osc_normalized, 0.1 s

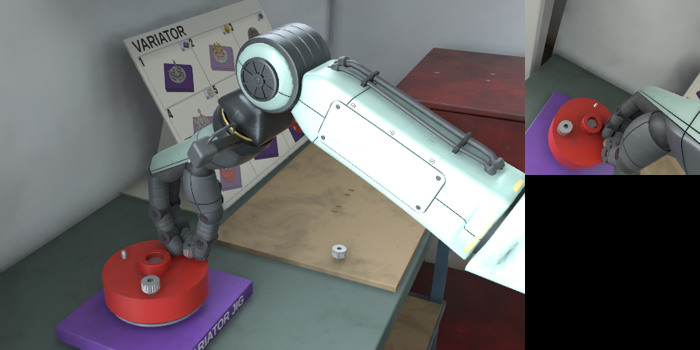R 612 -53 891, -1 1 -100, 97 -22 -1, 10, tips 18 42 148, 31 70 149, 8 72 150, -13 49 76. Camera 238 451 1278, 44 -79 -43, -88 -48 0

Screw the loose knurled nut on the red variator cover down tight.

[0.002, 0.004, 0.000, 0.000, 0.002, -0.202, 1.00, 0.000, 0.000, 0.000, 0.000, 0.000, 0.000, 0.000, 0.000, 0.000, 0.000, 0.000, 0.000]
